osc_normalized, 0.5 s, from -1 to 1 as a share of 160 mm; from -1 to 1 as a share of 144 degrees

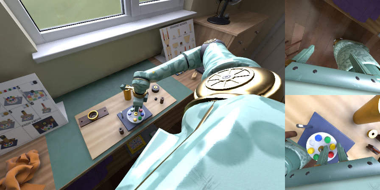R 382 -334 786, 12 9 -99, 56 -83 0, 27. L 243 297 673, 0 0 -100, 0 -100 0, 110. Base. Head -52 49. Camera 131 -62 1326, 40 -52 -76, -79 -61 0

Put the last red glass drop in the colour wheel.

[0.108, -0.277, 0.461, -0.008, 0.009, 0.035, 0.30, 0.000, 0.000, 0.000, 0.000, 0.000, 0.000, -1.00, 0.000, 0.000, 0.000, 0.000, 0.000]
